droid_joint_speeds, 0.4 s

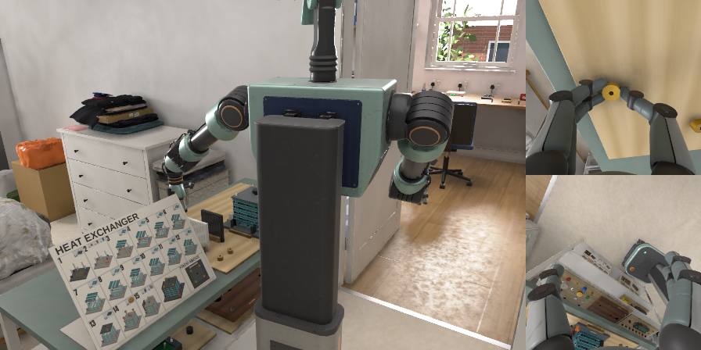R joints 36 -9 77 -9 -113 148, 583 -167 174, -1 0 -100, -83 -56 1, 126, tips 0 -80 143, 12 78 144, -12 79 144. L joints 15 53 37 54 -72 23, 354 712 27, 0 0 -100, -42 -91 0, 18, tips 0 17 145, 12 -17 146, -12 -19 146. Torso joints 865. Base. Camera -910 -309 759, 84 42 -33, 43 -90 -3

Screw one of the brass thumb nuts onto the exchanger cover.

[0.00, 0.01, -0.01, 0.01, 0.00, 0.00, 0.00, 0.000, 0.000, 0.000, 0.000, 0.000, 0.000, 0.000, 0.000, 0.000, -0.13, 0.05, 0.64, -0.02, -0.30, 0.49, 0.98, 0.000, -0.003, 0.000, 0.000, 0.006, 0.000, 0.000, 0.002, 0.000, 0.000, 0.000, 0.000, 0.000]
